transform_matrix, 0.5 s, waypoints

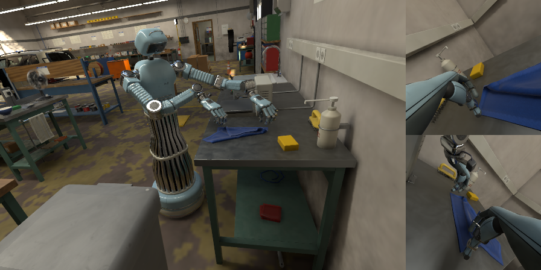R 525 165 930, 5 1 -100, 100 6 5, 49, tips 16 51 128, 25 116 127, 6 116 127, -11 117 122, -28 119 106. L 724 337 929, 5 -1 -100, -99 14 -5, 33, tips 16 -65 127, 25 -113 128, 6 -114 127, -11 -114 122, -28 -117 106. Camera 1452 -526 1417, -77 46 -44, 56 82 -12
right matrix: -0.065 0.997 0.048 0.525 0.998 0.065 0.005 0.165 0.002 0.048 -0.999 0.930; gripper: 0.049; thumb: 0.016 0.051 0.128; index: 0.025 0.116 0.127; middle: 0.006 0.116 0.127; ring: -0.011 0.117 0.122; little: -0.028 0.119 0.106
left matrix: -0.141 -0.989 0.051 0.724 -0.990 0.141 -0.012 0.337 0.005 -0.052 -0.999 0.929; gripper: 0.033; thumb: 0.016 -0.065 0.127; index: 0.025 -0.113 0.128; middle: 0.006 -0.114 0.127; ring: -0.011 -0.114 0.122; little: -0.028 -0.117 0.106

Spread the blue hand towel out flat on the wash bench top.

right matrix: -0.068 0.997 0.047 0.525 0.998 0.068 0.006 0.165 0.003 0.048 -0.999 0.927; gripper: 0.031; thumb: 0.016 0.066 0.127; index: 0.025 0.112 0.127; middle: 0.006 0.112 0.127; ring: -0.011 0.115 0.122; little: -0.028 0.117 0.106
left matrix: -0.141 -0.989 0.051 0.724 -0.990 0.140 -0.013 0.337 0.005 -0.052 -0.999 0.927; thumb: 0.016 -0.064 0.127; index: 0.025 -0.114 0.128; middle: 0.006 -0.115 0.127; little: -0.027 -0.117 0.106
